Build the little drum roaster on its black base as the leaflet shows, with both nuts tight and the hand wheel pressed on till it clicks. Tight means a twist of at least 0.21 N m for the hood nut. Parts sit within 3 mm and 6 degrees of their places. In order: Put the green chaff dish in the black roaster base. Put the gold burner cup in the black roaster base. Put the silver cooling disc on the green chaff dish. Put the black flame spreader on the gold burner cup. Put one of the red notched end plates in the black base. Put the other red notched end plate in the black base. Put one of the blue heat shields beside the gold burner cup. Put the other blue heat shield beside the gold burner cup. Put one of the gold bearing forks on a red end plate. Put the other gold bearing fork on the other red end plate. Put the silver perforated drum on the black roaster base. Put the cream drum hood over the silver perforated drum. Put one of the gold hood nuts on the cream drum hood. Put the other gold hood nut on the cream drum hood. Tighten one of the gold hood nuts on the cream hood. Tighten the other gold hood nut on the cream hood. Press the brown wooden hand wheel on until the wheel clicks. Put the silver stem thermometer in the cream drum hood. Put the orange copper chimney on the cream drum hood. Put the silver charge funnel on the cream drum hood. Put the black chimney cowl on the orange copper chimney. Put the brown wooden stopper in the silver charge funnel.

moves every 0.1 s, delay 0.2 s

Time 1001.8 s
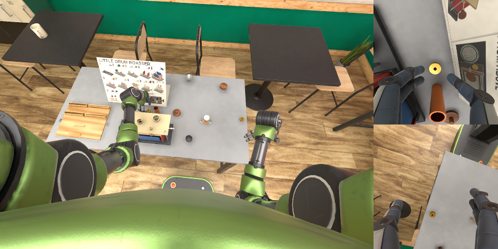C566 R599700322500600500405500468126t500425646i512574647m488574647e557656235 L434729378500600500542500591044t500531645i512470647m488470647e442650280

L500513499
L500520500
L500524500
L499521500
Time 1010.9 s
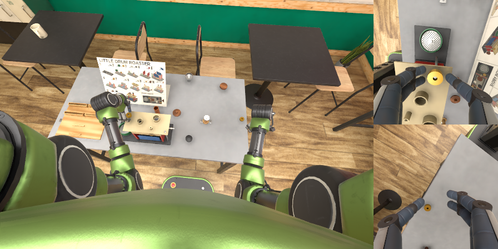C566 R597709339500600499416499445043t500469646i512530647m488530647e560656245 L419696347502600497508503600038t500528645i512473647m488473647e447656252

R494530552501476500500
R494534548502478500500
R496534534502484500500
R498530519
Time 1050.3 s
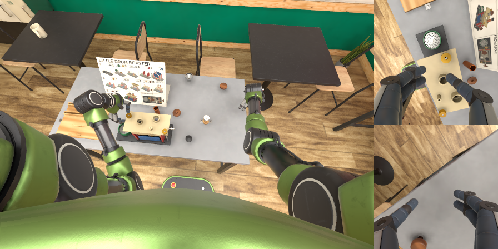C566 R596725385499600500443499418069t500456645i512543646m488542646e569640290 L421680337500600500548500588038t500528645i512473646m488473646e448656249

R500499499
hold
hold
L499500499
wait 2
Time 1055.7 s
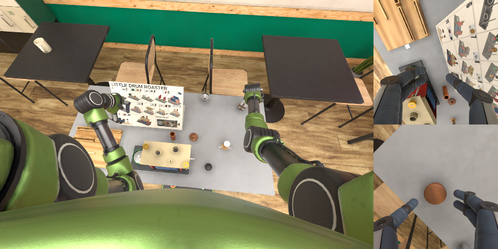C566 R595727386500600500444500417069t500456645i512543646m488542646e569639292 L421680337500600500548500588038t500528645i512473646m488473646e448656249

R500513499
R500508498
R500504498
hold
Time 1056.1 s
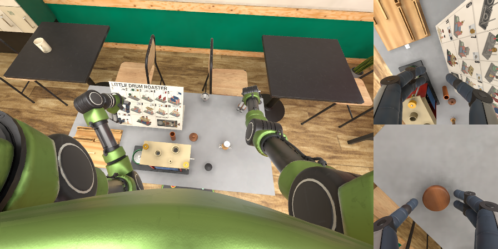C566 R596733386500600500444500417069t500456645i512543646m488542646e571635297 L421680337500600500548500588038t500528645i512473646m488473646e448656249

hold
hold
hold
Rt500505500i500495500m500495500
hold
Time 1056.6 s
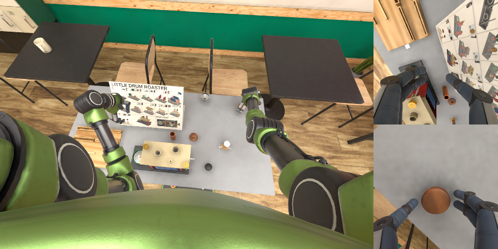C566 R596735386500600500444500417069t500456645i512543646m488542646e571634299 L421680337500600500548500588038t500528645i512473646m488473646e448656249

Rt500505500i500495500m500495500
Rt500505500i500495500m500495500
Rt500505500i500495500m500495500
Rt500505500i500495500m500495500
Rt500505500i500495500m500495500
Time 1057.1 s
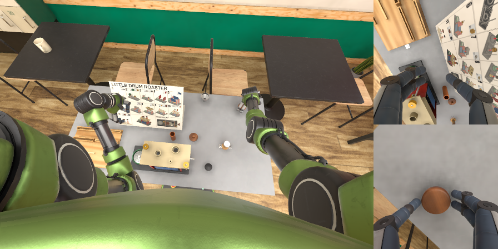C566 R596735386500600500444500417058t500462645i512537646m488537646e571634299 L421680337500600500548500588038t500528645i512473646m488473646e448656249

Rt500501500i500495500m500500501
Rt500504499i500497500m500497500
Rt500514497i500491498m500489498
Rt500524493i500484496m500482496
Rt500525492i500481495m500480495
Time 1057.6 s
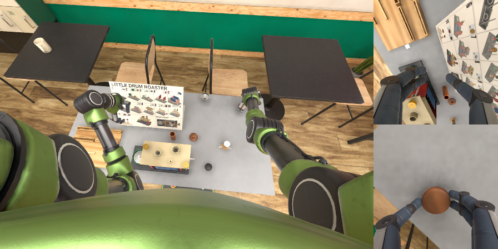C566 R596735386500600500444500417050t500466645i512533647m488533647e571634299 L421680337500600500548500588038t500528645i512473646m488473646e448656249

R499490498t500525492i500479495m500479495
R498475497499501500500
R491462487495505502500t500524493
R480455472488511504500
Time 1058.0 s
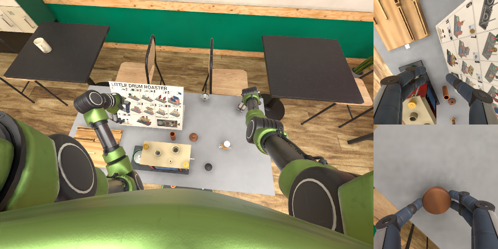C566 R596734386500600500444500417047t500468644i512533646m488533647e571634298 L421680337500600500548500588038t500528645i512473646m488473646e448656249

R468460456481518508500
R459470446476523511500
R455481440474525514500
R453487437473527516500
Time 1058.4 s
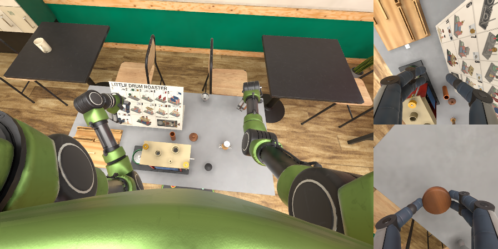C566 R591722379496599490436490424047t500468645i512533646m488533647e567642288 L421680337500600500548500588038t500528645i512473646m488473646e448656249

R453491435474527518500
R453492434475527520500
R454492433476527523500
R454492433478527525500
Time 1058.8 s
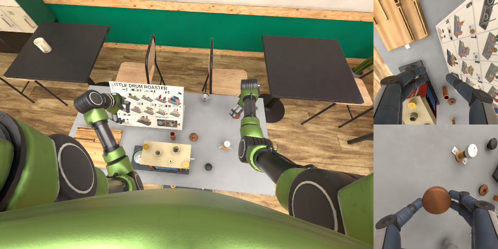C566 R573716355470589465421456457047t500468645i512533646m488533647e565646281 L421680337500600500548500588038t500528645i512473646m488473646e448656249

R454493433480527526500
R454493432482527527500
R454494432484527529500
R454494431487528530500
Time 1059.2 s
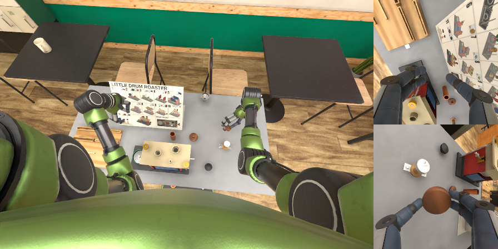C566 R560714336441570461427433489047t500468645i512533646m488533647e564650272 L421680337500600500548500588038t500528645i512473646m488473646e448656249

R453494431489528531500
R453494431492527531500
R453496432494527531500
R454499434497526531500
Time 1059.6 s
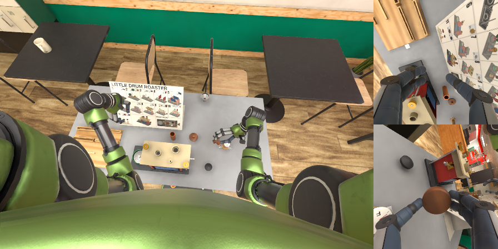C566 R544711314412541475454414521047t500468645i512533646m488533647e562655250 L421680337500600500548500588038t500528645i512473646m488473646e448656250

R462507445498522526500
R474516463499515517500m500478494
R487518481500508509500
R495513492
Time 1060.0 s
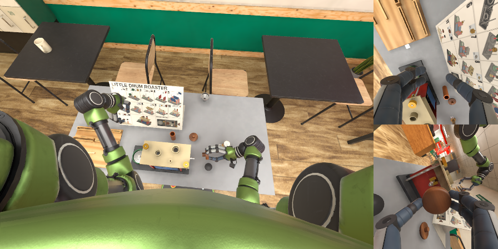C566 R529710294400508501493406534047t500468645i512533646m488533647e553655226 L421680338500600500548500588038t500528645i512473646m488473646e448656250

R499507497
hold
hold
hold
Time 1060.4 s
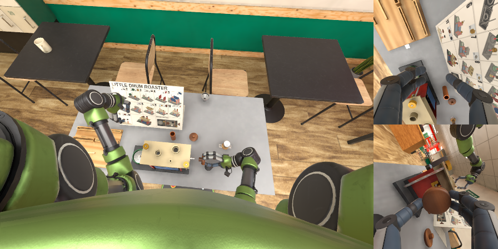C566 R526715289400500508503406534047t500468645i512532646m488533646e551654223 L421680338500600500548500588038t500528645i512473646m488473646e448656250

hold
hold
hold
hold
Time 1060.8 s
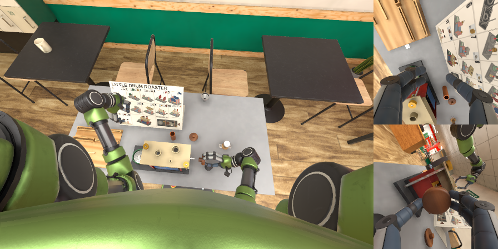C566 R526715289400500508502406534047t500468645i512532646m488533646e551654223 L421680338500600500548500588038t500528645i512473646m488473646e448656250

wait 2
R498500499
R495500500500500501500
R493501500
R493501500
R494500501
R493500501500500501500
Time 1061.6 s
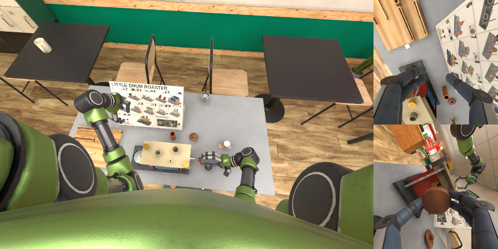C566 R525715289400500508503406534047t500468645i512532646m488533646e551654223 L421680338500600500548500588038t500528645i512473646m488473646e448656250

R493500500
R494500500
R496500500
hold
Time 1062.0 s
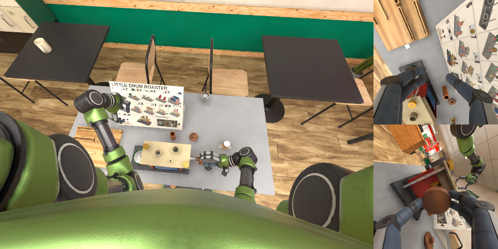C566 R522715290400499508504406534047t500468645i512532646m488533646e552654223 L421680338500600500548500588038t500528645i512473646m488473646e448656250

R497499499
R495499500
R493499499
R493500500
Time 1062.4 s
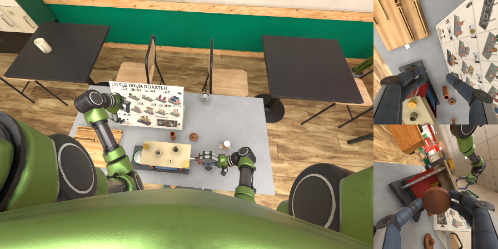C566 R521716290400499508504406534047t500468645i512532646m488533646e552654223 L421680338500600500548500588038t500528645i512473646m488473646e448656250

R493500499
R493500500
R493500499
R494500499
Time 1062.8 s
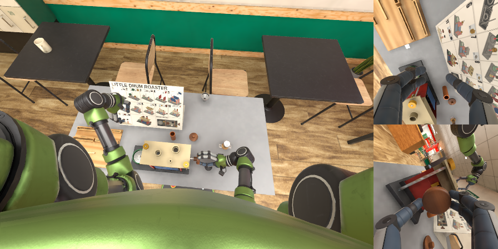C566 R519715290400499508504406534047t500468645i512532646m488533646e553654222 L421680338500600500548500588038t500528645i512473646m488473646e448656250

R495500499t500523494
R496500499
R497500499
R497500500
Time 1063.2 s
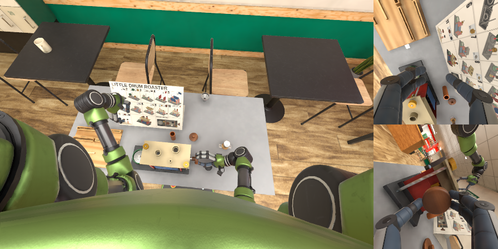C566 R517715290400498508504406534047t500468645i512533646m488533646e553654221 L421680338500600500548500588038t500528645i512473646m488473646e448656250

R496500500
hold
R495500500
R495500500
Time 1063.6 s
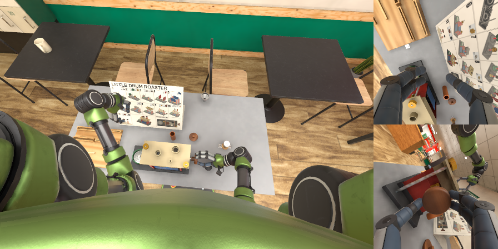C566 R516715290400498508504406534047t500468645i512533646m488533646e553654221 L421680338500600500548500588038t500528645i512473646m488473646e447656250

R499500499
hold
hold
hold
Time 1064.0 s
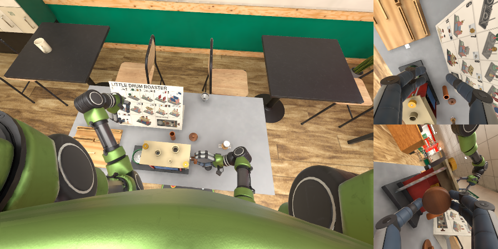C566 R515715290400498508504406534047t500468645i512532646m488533646e553654221 L421680338500600500548500588038t500528645i512473646m488473646e447656250

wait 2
R499500499
R500500499
R502500499
R504500499
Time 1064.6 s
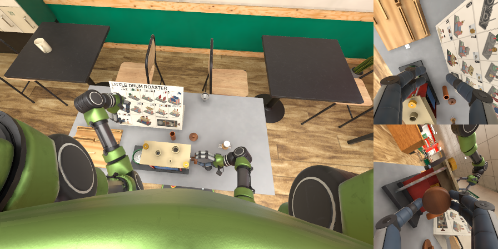C566 R516715290400498508504406534047t500468645i512532646m488533646e553654221 L421680338500600500548500588038t500528645i512473646m488473646e447656250

R505500499
hold
hold
hold
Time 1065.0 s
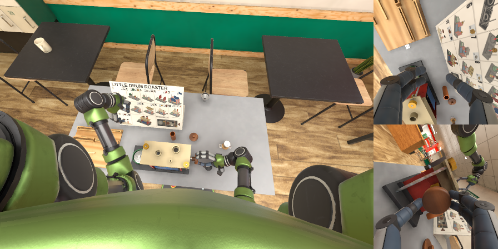C566 R517715290400498508504406534047t500468645i512532646m488533646e554654221 L421680338500600500548500588038t500528645i512473646m488473646e448656250

hold
R501500499
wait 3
Rt500514497i500487497m500486497
Rt500502500i500498500m500498500
Rt500499500i500501500m500501500
Rt500498500i500502500m500502500
Rt500497500i500503500m500503500
Rt500494500i500505500m500505500
R500499499t500494500i500505500m500505500
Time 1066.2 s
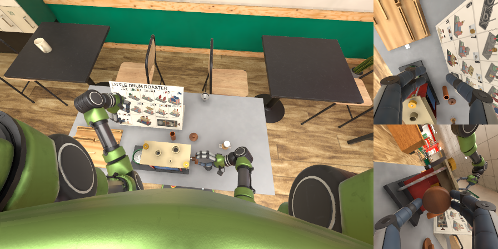C566 R517715290400499508504406534052t500466645i512535647m488535647e553654221 L421680338500600500548500588038t500528645i512473646m488473646e448656250

Ri500503500m500503500
hold
hold
R502500499 L496499496500498500500
R507500499 L485497488500495500500
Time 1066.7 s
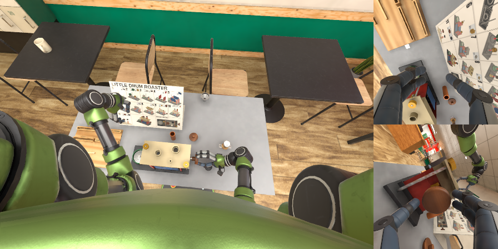C566 R517715290400499508504406534063t500460645i512539647m488540647e553654221 L421680338500600500548500588038t500528645i512473646m488473646e448656250

R513500498 L472494479500490500500
R519500497 L459491470500485500500
R522500499500497498500 L451490464500482500500
R521499503500491492500 L446489461500480500500
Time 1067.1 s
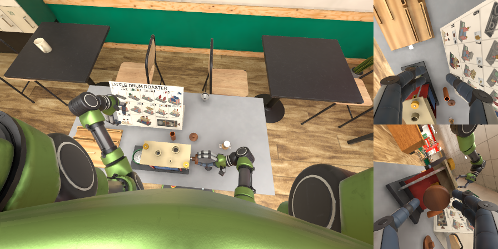C566 R520715290400499508504406534063t500460645i512539647m488540647e553654222 L415679334500600500541500591038t500528645i512473646m488473646e448656249

R520497509501483485500 L445488460500479501500
R521495515502475477500 L445488459499479501500
R523494520504470472500 L445488459499479501500
R524494522506467470500 L444488459499479500500
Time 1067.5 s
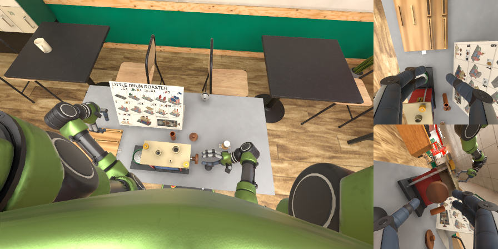C566 R527715291400509496490406533063t500460645i512539647m488540647e553655226 L398676322500600501520499598038t500528645i512473646m488473646e449656248

R524494522509466470500 L444488460499479500500
R523494521512465471500 L443488459499479501500
R523493520515465472500 L443488459499479501500
R523493519518465473500 L445489459499479501500
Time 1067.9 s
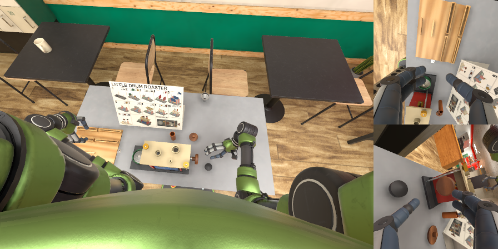C566 R535715297417542464450414515063t500459645i512539647m488540647e558656236 L380672308501600501496499600038t500528645i512473646m488473646e446656250

R523494519521466475500 L450489462500481501500
R523494518523466478500 L459491469500485501500
R523495517525466480500 L471493478500489500500
R524495516527465482500 L484496487
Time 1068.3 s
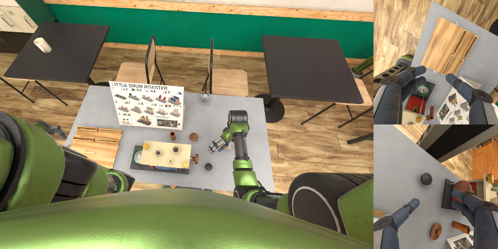C566 R543713304452572450429434474063t500459645i512539647m488540647e559656241 L363669295500600500474500596038t500528645i512473646m488473646e438655252

R525496516528465485500
R525496516530465488500 L499498497499499501500
R525498515530466492500
R525502513531467495500
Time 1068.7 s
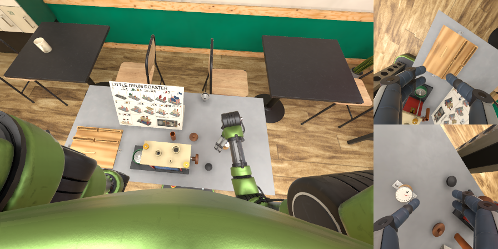C566 R552713310486592463439462431063t500459645i512539647m488540647e560656235 L357668291501600500467500594038t500528645i512473646m488473646e434655253

R523508511528471497500
R517516508521479499500
R510519505513487500500
R505515502
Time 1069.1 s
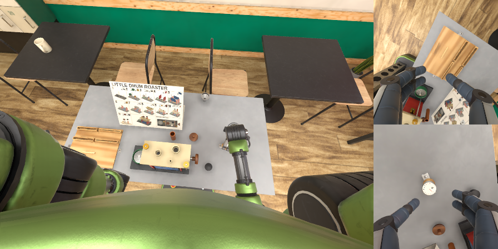C566 R560714316500600492468492406063t500459645i512539647m488540647e561654220 L357667291500600500466500594038t500528645i512473646m488473646e434655253

L501500500
hold
R501501499501500500500
hold
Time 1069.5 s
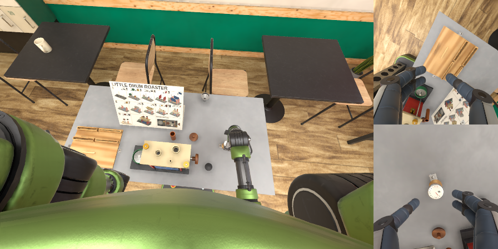C566 R561718317500600500476500403063t500459645i512539647m488540647e560653215 L357667291500600500466500594038t500528645i512473646m488473646e434655253

hold
hold
hold
hold
hold
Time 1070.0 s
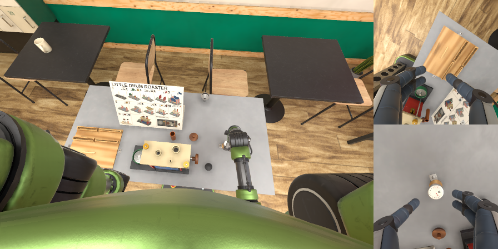C566 R561718317500600500476500403063t500459645i512539647m488540647e560653214 L357667291500600500467500594038t500528645i512473646m488473646e434655253

hold
R501501499
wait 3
R502507500500499500500t500503500i500497500m500497500
R504514500500498501500i500498500m500498500
R504521500500497501500t500511499i500491499m500491499
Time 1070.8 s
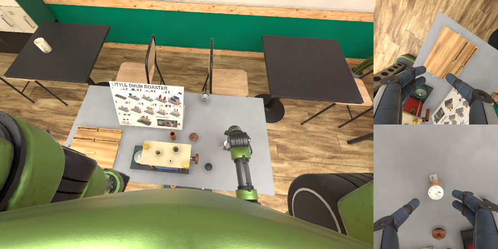C566 R561719317500600500476500403063t500459645i512539647m488540647e560653214 L357667291500600500467500594038t500528645i512473646m488473646e434655253

R503523499t500503500i500498500m500498500
R501521499t500510499i500491499m500491499
R501516499t500497501i500501501m500501501
Ri500502500m500502500
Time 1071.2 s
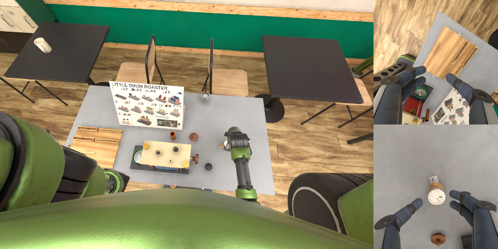C566 R562724317500600500478500402050t500467645i512534646m488534646e559653215 L357667291500600500467500594038t500528645i512473646m488473646e434655253

hold
hold
hold
hold
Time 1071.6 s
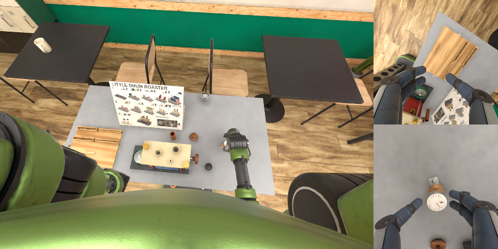C566 R562729317500600500478500402053t500465646i512534646m488535646e559653216 L357667291500600500467500594038t500528645i512473646m488473646e434655253

Rt500504500i500496500m500496500
Rt500505500i500495500m500495500
Rt500505500
Rt500506500i500495500m500495500
Rt500506500i500495500m500495500
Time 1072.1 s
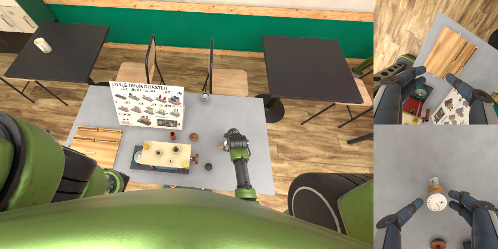C566 R562729317500600500478500402047t500468646i512532646m488532646e559653216 L357667291500600500467500594038t500528645i512473646m488473646e434655253

Rt500506500i500495500m500495500
Rt500506500i500495500m500495500
Rt500506500i500496500m500495500
Rt500501499i500500501m500499500
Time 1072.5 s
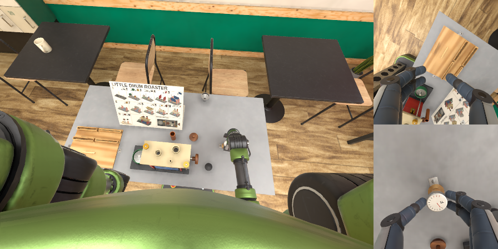C566 R562729317500600500478500402035t500474646i512526646m488527646e559653216 L357667291500600500467500594038t500528645i512473646m488473646e434655253

Rt500507498i500496499m500495499
Rt500513495i500491497m500490497
Rt500517494i500487496m500486496
R500498500
R500486500i500487496m500486496
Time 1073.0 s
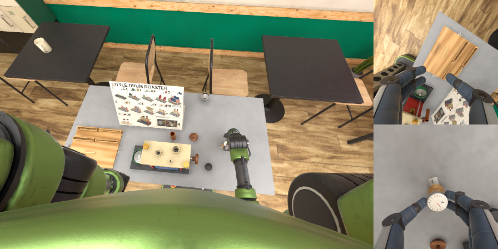C566 R562729317500600500478500402031t500477645i512525646m488526647e559653216 L357667291500600500467500594038t500528645i512473646m488473646e434655253

R499471499
R493456496
R483448492
R470450487
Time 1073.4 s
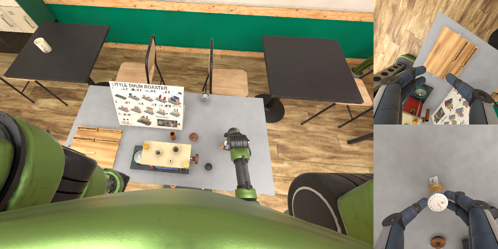C566 R562725317500600500478500402031t500477645i512525646m488526647e559653215 L357667291500600500467500594038t500528645i512473646m488473646e434655253

R459455482500501500500
R451460480
R448463478
R447464478
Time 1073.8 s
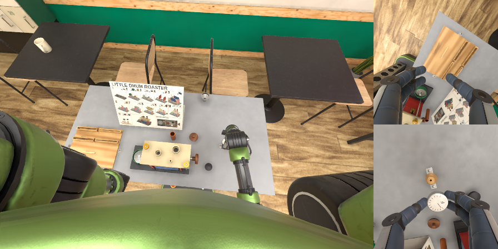C566 R554709314500600501478501402031t500477645i512525646m488526647e563652211 L357667291500600500467500594038t500528645i512473646m488473646e434655253

R447464478
R446464478499501501500
R446464478
R446464478
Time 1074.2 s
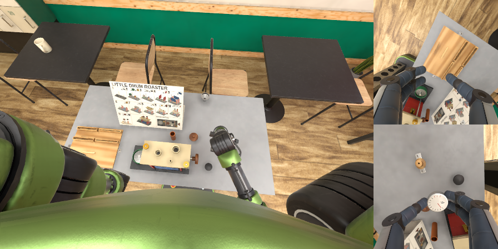C566 R537697307500600501478501403031t500477645i512525646m488526647e573651213 L357667291500600500467500594038t500528645i512473646m488473646e434655253

R446463478
R446464478499501500500
R445464478
R445465479
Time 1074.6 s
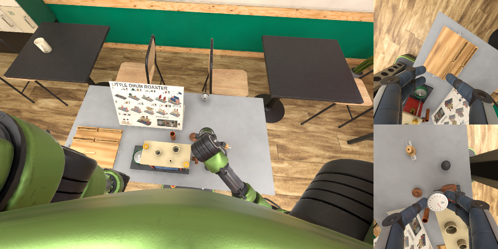C566 R519685300500600501477501403031t500477645i512525646m488526647e575654224 L357667291500600500467500594038t500528645i512473646m488473646e434655253

R444466480500500501500
R441472481501499502500
R441481483502498503500
R451503482500499502500
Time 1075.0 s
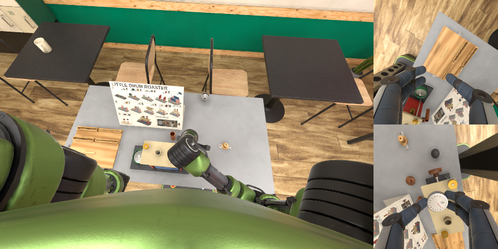C566 R501673293500600501476501403031t500477645i512525646m488526647e564656237 L357667291500600500467500594038t500528645i512473646m488473646e434655253

R465523481498501500500
R481533484497502499500
R493532490498502499500
R499521495
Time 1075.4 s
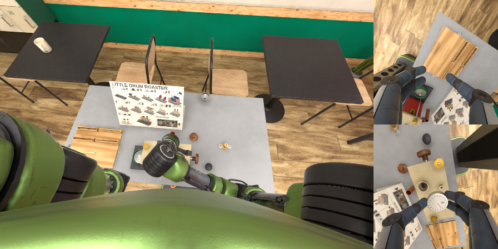C566 R485672287499600502477501403031t500477645i512525646m488526647e554656242 L357668291500600500466500594038t500528645i512473646m488473646e435655253

R501511498
hold
hold
hold
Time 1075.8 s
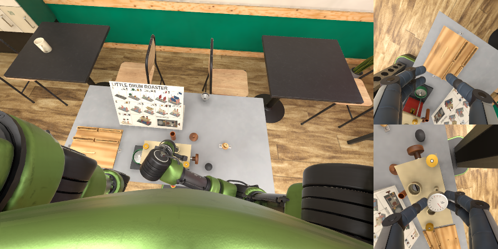C566 R482680284500600500475500403031t500477645i512525646m488526647e554656241 L357667291500600500467500594038t500528645i512473646m488473646e434655253

hold
hold
hold
hold
R501501499499500501500
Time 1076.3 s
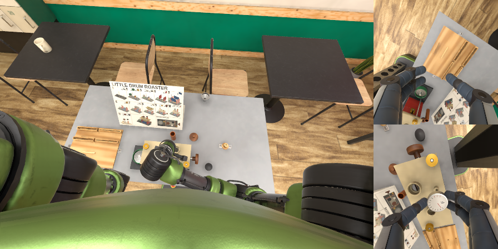C566 R482681284500600500475500403031t500477645i512525646m488526647e554656241 L357667291500600500467500594038t500528645i512473646m488473646e434655253

R502502500498500502500
R502504500
R502505500498500502500
R502504499
hold
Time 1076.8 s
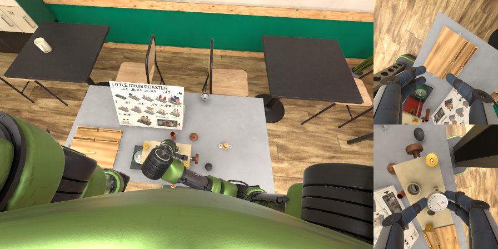C566 R482681285498600498475498403031t500477645i512525646m488526647e555656241 L357668291500600500467500594038t500528645i512473646m488473646e434655253

R501502499
R501504499t500514495m500485495
R501506499
R501507499
